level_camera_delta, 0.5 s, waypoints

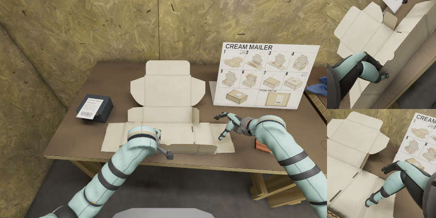R 229 545 349, -49 87 4, 6 -1 100, 81, tips 12 -11 103, 18 89 104, 3 89 105. L -28 555 270, 1 100 -9, -16 -8 -98, 0, tips 14 -31 104, 18 -41 105, 5 -40 102. Base. Head 0 45. Camera 1392, 0 77 63, 100 0 0

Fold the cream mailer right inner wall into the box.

R464505449513495481500t500500500i500501500m500500500 L500507499500500501500t503468482i497522487m500505497 B500500500
